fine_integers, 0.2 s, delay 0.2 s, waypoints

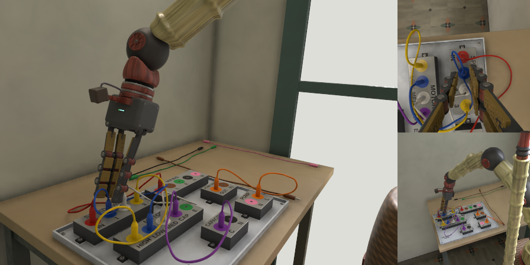R 563 459 80, -3 31 -95, 99 10 0, 22. Camera 107 736 316, 65 -73 -22, -74 -67 6
56280,45894,7983,-19380,-21484,-3028,2199

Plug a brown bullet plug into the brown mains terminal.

56261,45502,8013,-19370,-21448,-3049,2200
